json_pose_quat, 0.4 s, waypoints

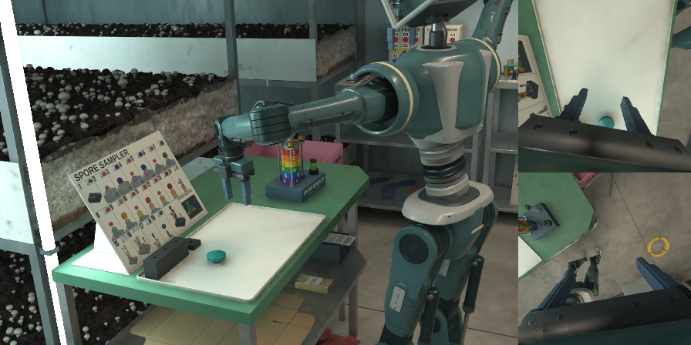R 354 -325 1316, 0 0 -100, 0 -100 0, 110. L 386 408 993, 1 -9 -100, -100 -6 0, 60. Base. Camera -866 1485 1653, 69 -64 -34, -69 -72 -6
{"right": {"position": [0.354, -0.325, 1.316], "rotation": [0.001, -1.000, -0.001, 0.001], "gripper": 0.110}, "left": {"position": [0.386, 0.408, 0.993], "rotation": [0.029, 0.727, -0.685, 0.032], "gripper": 0.060}, "base": [0.000, 0.000, 0.000]}

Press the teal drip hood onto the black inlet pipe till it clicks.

{"left": {"position": [0.348, 0.511, 0.936], "rotation": [0.005, 0.733, -0.680, 0.008], "gripper": 0.066}}
